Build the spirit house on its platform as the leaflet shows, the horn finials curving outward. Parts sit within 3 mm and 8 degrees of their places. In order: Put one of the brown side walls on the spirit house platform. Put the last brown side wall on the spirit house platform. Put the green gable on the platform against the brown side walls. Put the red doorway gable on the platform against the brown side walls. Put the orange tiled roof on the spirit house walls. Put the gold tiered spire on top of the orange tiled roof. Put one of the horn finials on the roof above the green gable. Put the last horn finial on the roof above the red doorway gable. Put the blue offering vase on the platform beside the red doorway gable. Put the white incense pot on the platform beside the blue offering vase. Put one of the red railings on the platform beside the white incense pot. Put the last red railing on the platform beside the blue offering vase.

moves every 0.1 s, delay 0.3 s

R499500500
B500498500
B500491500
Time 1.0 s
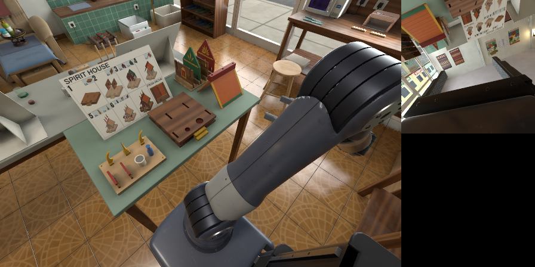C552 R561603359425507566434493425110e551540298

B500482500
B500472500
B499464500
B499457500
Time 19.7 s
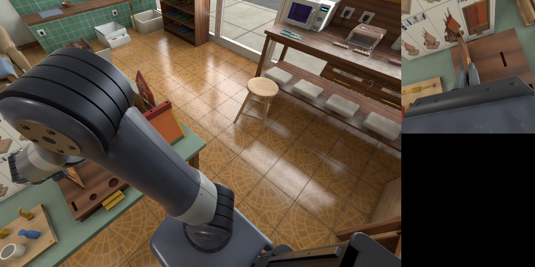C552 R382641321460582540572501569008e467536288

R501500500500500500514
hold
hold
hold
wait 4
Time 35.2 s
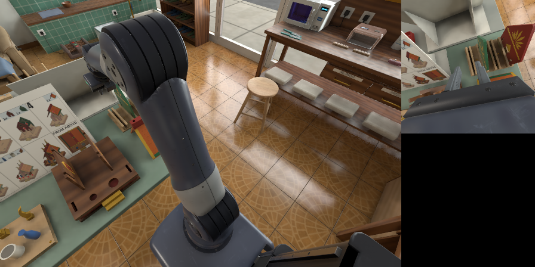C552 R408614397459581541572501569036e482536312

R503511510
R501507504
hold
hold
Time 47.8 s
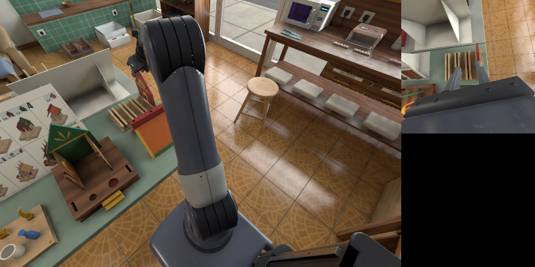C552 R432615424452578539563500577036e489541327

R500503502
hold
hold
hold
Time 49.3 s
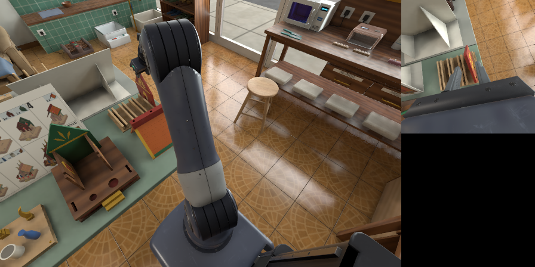C552 R432620429456578545572500570036e487544330

R492516509
R494512506
R497505503
hold
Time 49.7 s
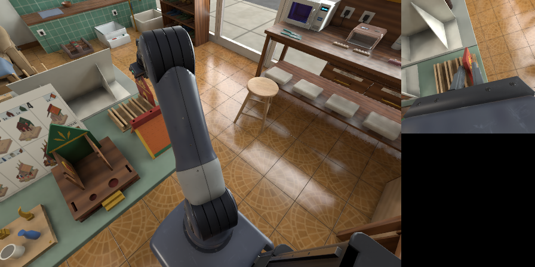C552 R428628433457578544572501569020e484549336

R501499499
R501500499500500500481
hold
hold
hold
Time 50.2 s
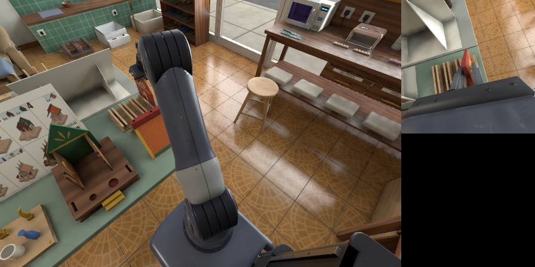C552 R427630434457578545572500569020e483550337

hold
hold
hold
hold
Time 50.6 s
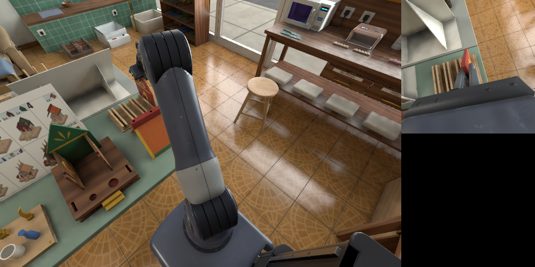C552 R427630434457578545572500569008e483550337

R500492499
R500484499
R501477499
R501475499
R501478500
R501484500
R501491499
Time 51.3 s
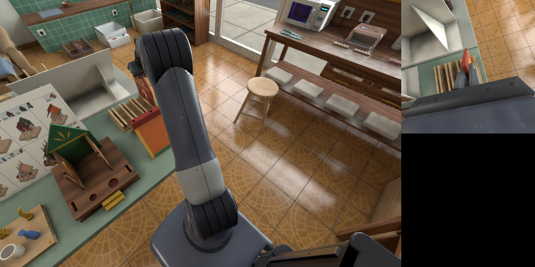C552 R427623434457578544572500569008e484548335

R501497499501500500500
hold
R500499499
R500497499
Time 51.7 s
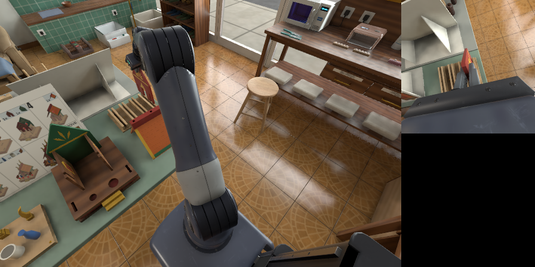C552 R427618434457578545572500569008e485547334

R500490497500498500500
R501482493500495500500
R501473485500491500500
R500469476500488500500
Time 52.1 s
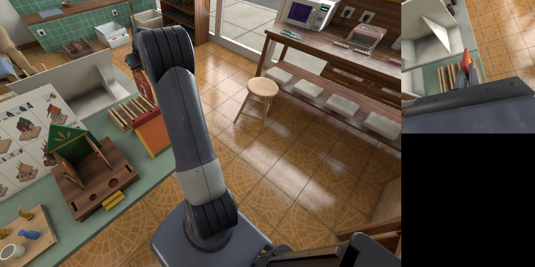C552 R427618434457578545572500569008e484547334

R499467465500486500500
R499469458500485500500
R498472454500485501500
R496475451500485501500
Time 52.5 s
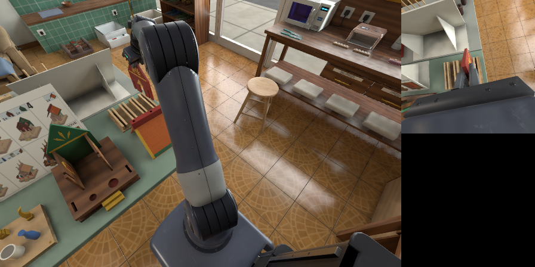C552 R427606426451578538561500580008e488541326

R495478450500484500500
R494480449499484499500
R493482449499484500500
R492483447500483500500
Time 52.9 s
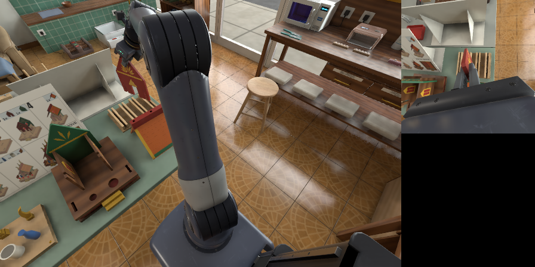C552 R425594406443578526541499591008e493534313

R491486448500483500500
R490488448499483500500
R489490447499482500500
R488491447500482500500
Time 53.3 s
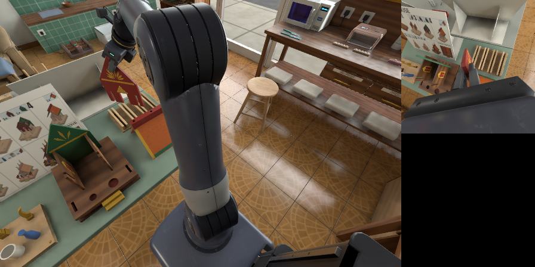C552 R422588386439578513520499598008e496530304

R486493448500482500500
R486495450499482500500
R485497452499482500500
R484500455500482500500
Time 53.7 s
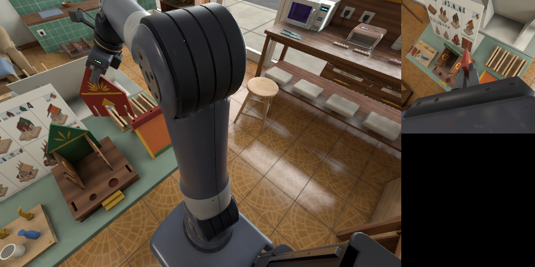C552 R417583361438578495491499600008e499527293

R483502457500482500500
R483504461499483500500
R483507465499482500500
R484509469500483500500
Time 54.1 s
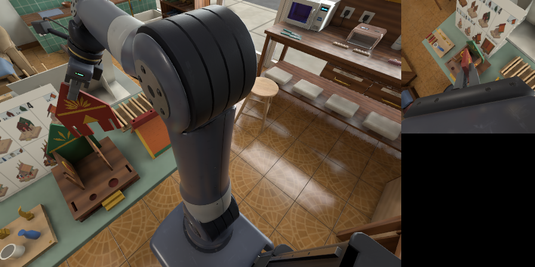C552 R411582342441579481467499595008e499527290

R487512476500484500500
R491513483500487501500
R495512490500490501500
R498509495500494500500
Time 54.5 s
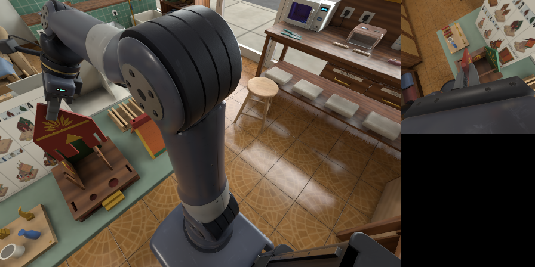C552 R402586325450579464441499581008e494528292

R500505499499497500500
hold
R502499500500500500500
hold
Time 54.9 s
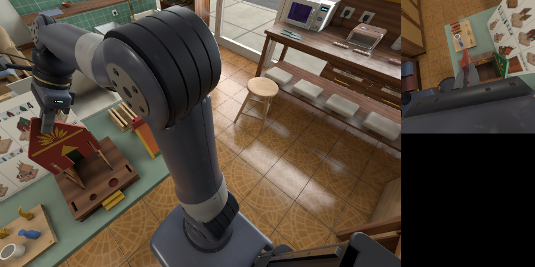C552 R400591321455579458431499573008e491529294

hold
R501502500
R501506500
R501508500
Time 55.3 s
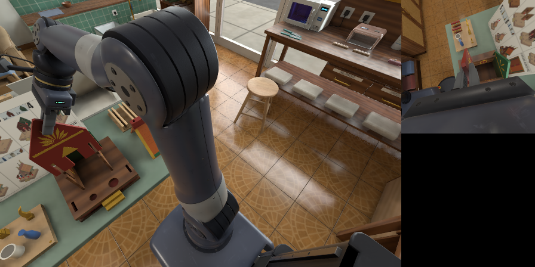C552 R400591321455579458431499572008e491529294

R501509500
R501512500
R501517500
R501520501
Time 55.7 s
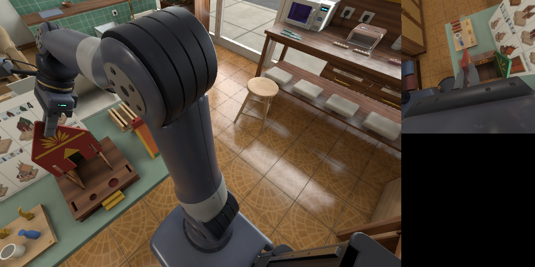C552 R400594321455579458431499572008e490529294

R501523501
R501523500
R501523500
R501523500
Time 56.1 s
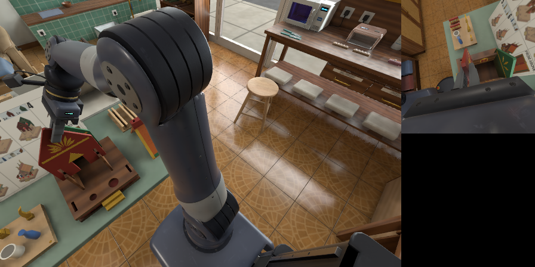C552 R400602321455578458431499572008e488530296

R501522500
R501521500
R501518500
R501513500
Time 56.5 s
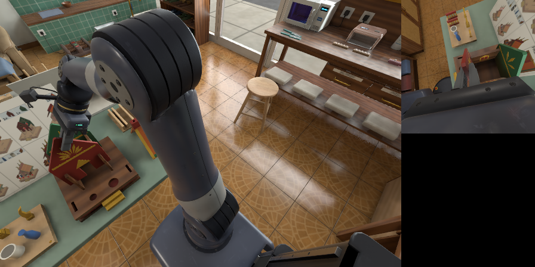C552 R400613321455579458431499572008e485531299

R501509500
R501505500
hold
hold
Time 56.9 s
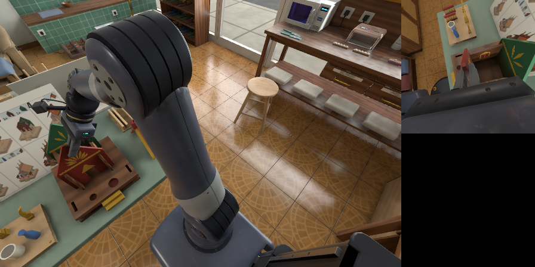C552 R400620321455579458431499573008e483532300

R501501500500500500514
hold
hold
hold
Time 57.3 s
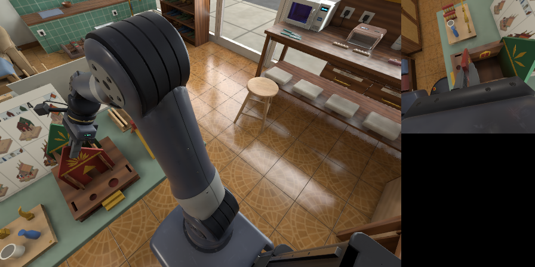C552 R400621321455579458431499573009e483532301

hold
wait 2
R504490503
R507482506
R509477508500502500500
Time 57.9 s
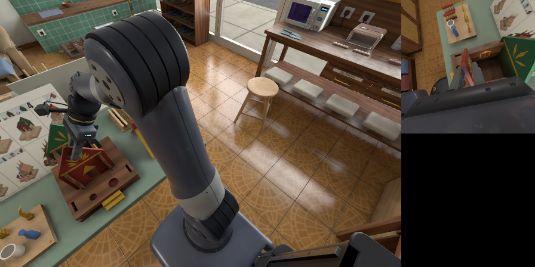C552 R400621321455579458431499573022e483532301

R509475509500505500500
R509480510501510500500
R508487510501515499500
R507491510500518499500
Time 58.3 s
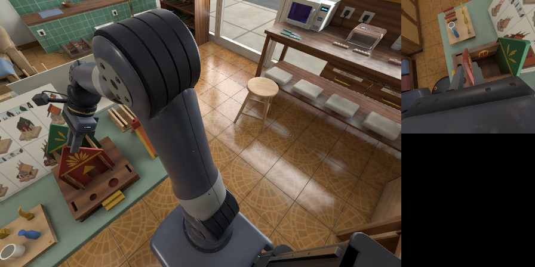C552 R403612325453579460434499575022e488530298

R507493511500518499505
R507495512500518500500
R507497512500518500500
R508498512500519499500
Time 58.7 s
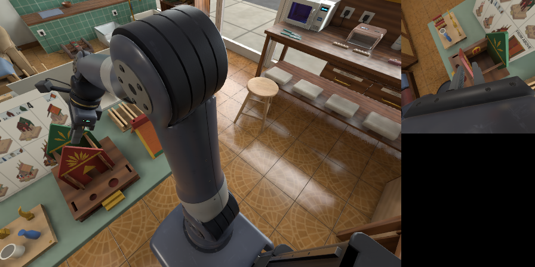C552 R406608329446579473455500589023e495528292

R508499512501519499505
R507499512501518500500
R507499513500518499500
R508500513500518499500
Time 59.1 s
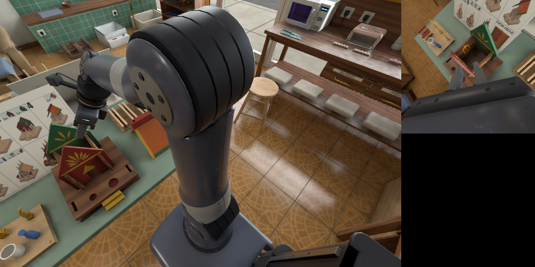C552 R409607335441580489481500598032e500527288

R508500512500519500505
R508501512500518500500
R508501513500518499500
R509502513500519499500
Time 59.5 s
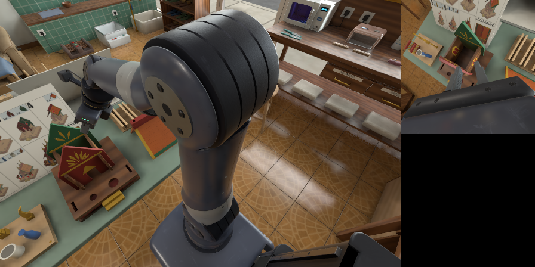C552 R412607340440580506510500600037e504526284

R509502513500519499505
R509502512500518499500
R509502512500519500500
R509502513500518500500
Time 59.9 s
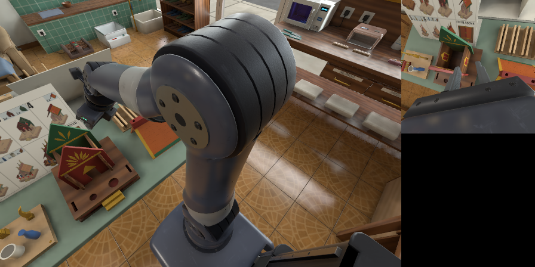C552 R416608346445581521537500593042e506526282

R509502513500519499504
R508503513500519499500
R509503513500519500500
R510503513500519500500
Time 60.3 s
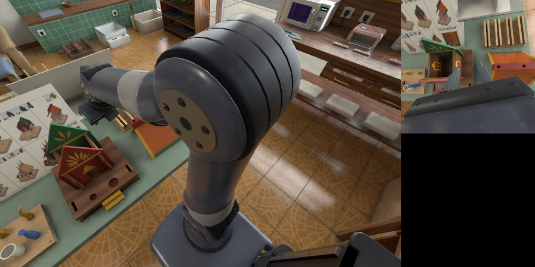C552 R420609351454581535561500579046e506526282

R510504512499518500500
R510504512499518500500
R511504513500519499506
R511504513500519499500
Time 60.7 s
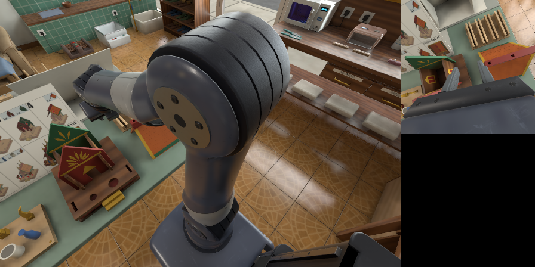C552 R423610357466582546581501559046e504526283

R510504512500519500500
R511504511500519500500
R511505511499519500500
R510505511499518500500
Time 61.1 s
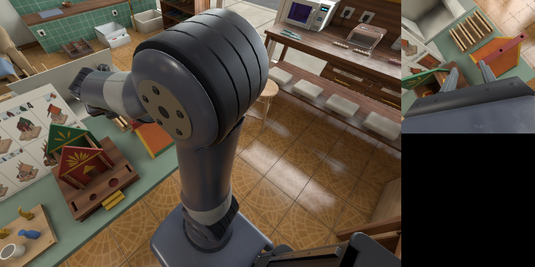C552 R428612362480582553594501534052e500527286

R510505510500518500500
R511505510500519500500
R511506510500518500500
R510506510499518500500
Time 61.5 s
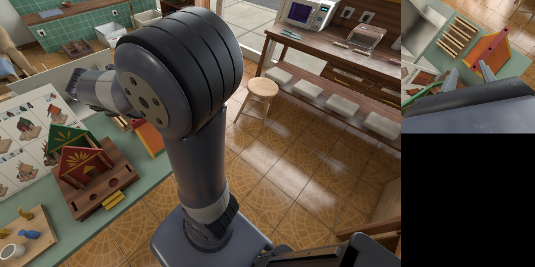C552 R432615367496583555600501506052e495528290

R510506509499518500500
R510507508500519500500
R510507508500518500500
R510507508499518501500
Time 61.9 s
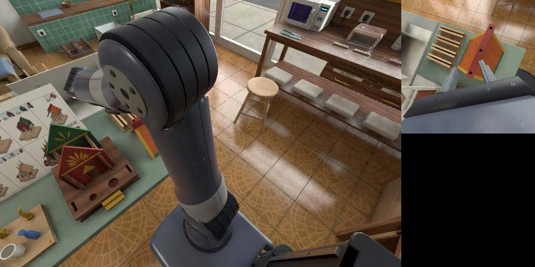C552 R437618371511584553598501478052e489529295

R510508507499519501500
R509509506500518500500
R509509506500518500500
R507509505499516500500
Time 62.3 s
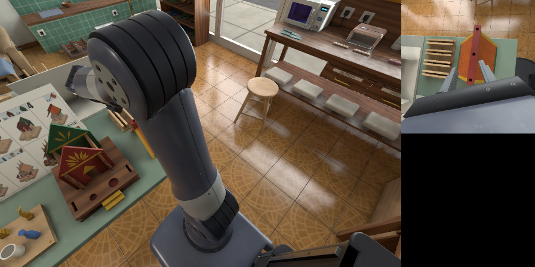C552 R441621374525585547587501451052e484532300

R506509503499514500500
R505507502500510500500
R503505501500506501500
R502502500500503501500
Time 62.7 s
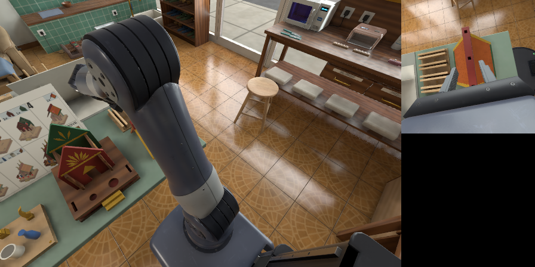C552 R444625377536585538573500431052e478535306

hold
hold
hold
R504508503
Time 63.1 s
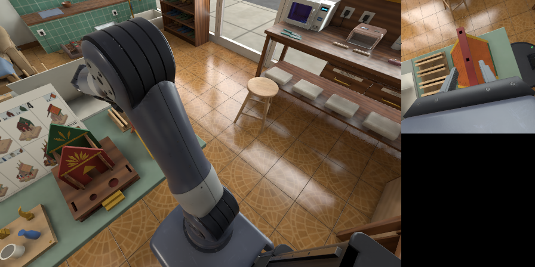C552 R444627377538585536568501427052e477536307

R508516507500500500489
R510519509
R510520508500500500481
R509518507
R507513506
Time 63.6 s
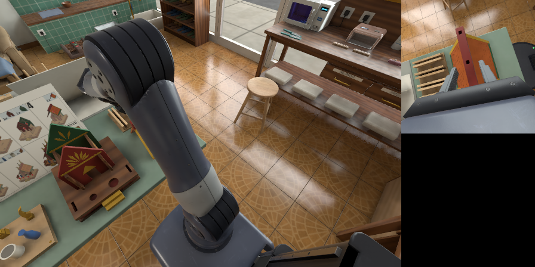C552 R447633379538585536568501427043e476537310

R505507503
hold
hold
R500499500500500500467
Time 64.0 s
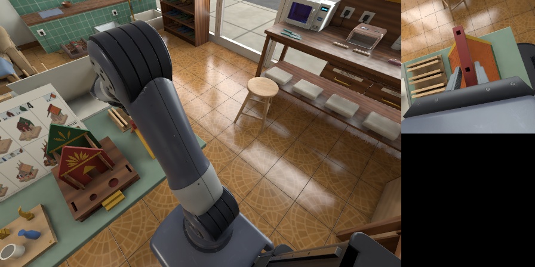C552 R450639382538585536568501427033e475538313

hold
hold
hold
R501500499
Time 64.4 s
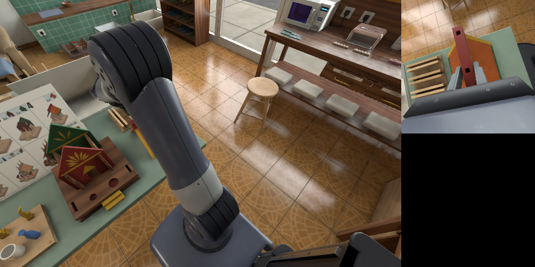C552 R450639382538585536568501427022e475538313

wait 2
R501493499
R501485499
R500477500
R500474500
R501478500
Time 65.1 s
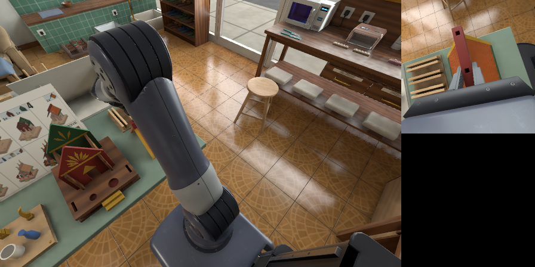C552 R450637382538585536568500427022e476538312

R501484500
R501491500
hold
hold
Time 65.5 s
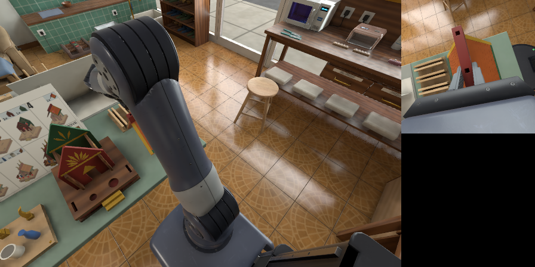C552 R450628382538585536568501427022e479536309

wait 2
R499490499500498500500
R498480499500495500500
R495470496500492500500
R492463494501490500500
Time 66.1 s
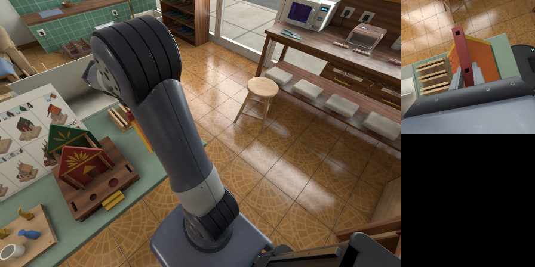C552 R450626382538585536568500427022e480535308

R488457491501488500500
R485455487500486500500
R481456484500485500500
R478455483500483500500
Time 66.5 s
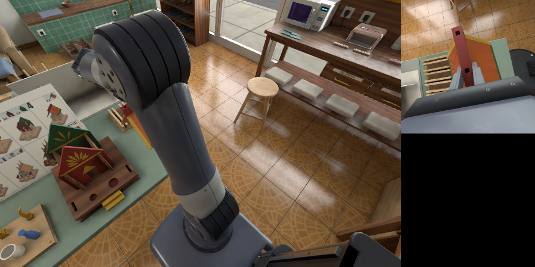C552 R446612380532585541578501437022e485531301

R477460482500483500500
R476462480500483500500
R475465479500483500500
R473468479500483500500
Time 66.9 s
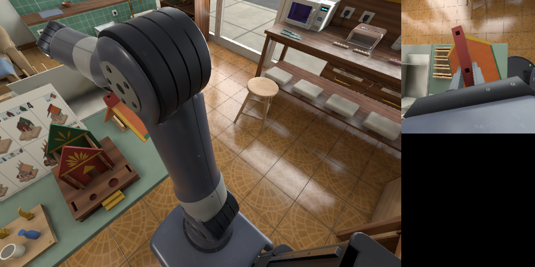C552 R437593373521585548591501458022e491529293

R474474479501483501500
R474477478501483501500
R473480478500483500500
R473483478500483500500
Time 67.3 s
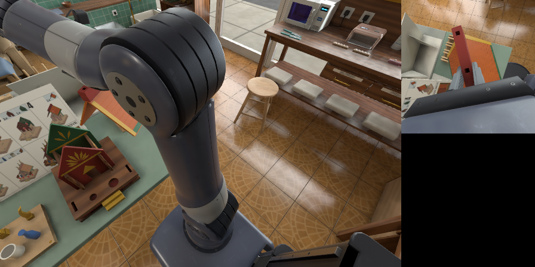C552 R426579364508585552599500484022e493528289

R474488478500483500500
R474492477500482500500
R474497478500482500500
R474502478500483501500
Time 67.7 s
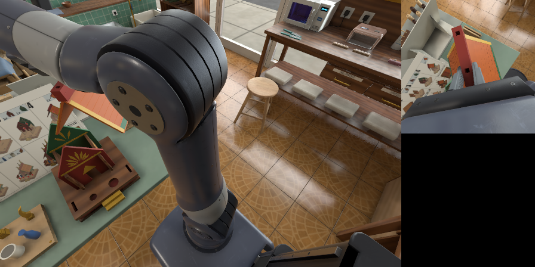C552 R414571354494585553600501510022e493528287

R475509479500483500500
R477515479500482500500
R479522481499482500500
R481528482499484500500
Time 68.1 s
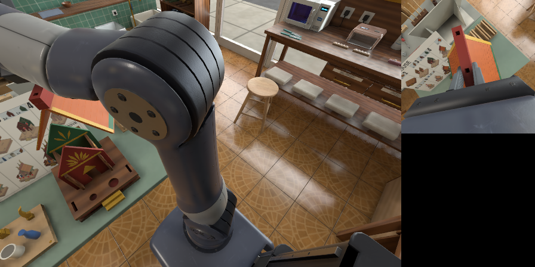C552 R402571344480585549593501536022e492528286

R484532486500486500500
R490532490500488500500
R495528494500491500500
R498523497500494500500
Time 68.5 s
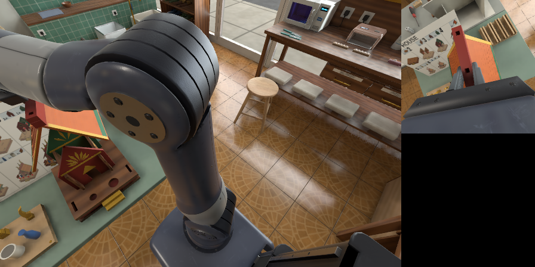C552 R392582335468585542581501559022e491528286

R500517498500497500500
R501512499500498500500
R501506500
hold
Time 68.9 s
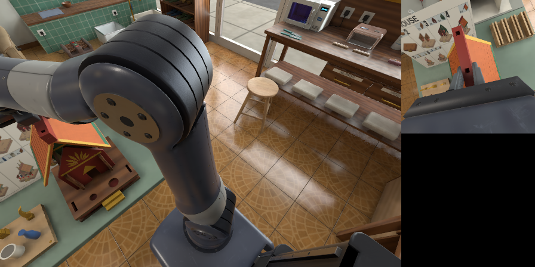C552 R389594333463585538573501568022e490528286

hold
hold
hold
hold
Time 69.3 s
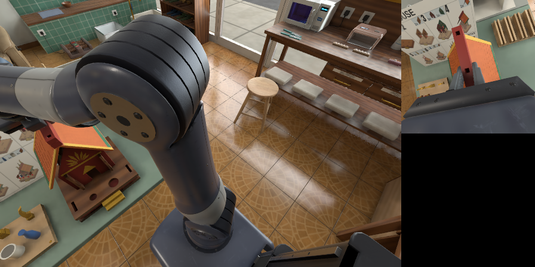C552 R389597333463585538572500569022e489528286

R501498501
hold
R502499501
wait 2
R501502500
R501506500
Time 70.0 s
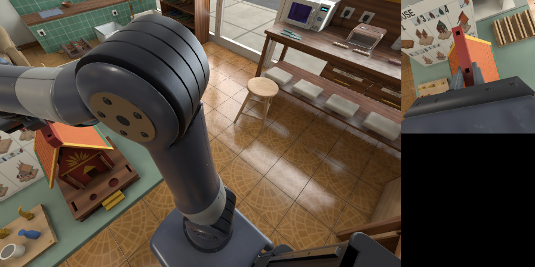C552 R389597333463585538572500569022e489528286

R501508500
R501508499
R501509499
R501510500499499500500
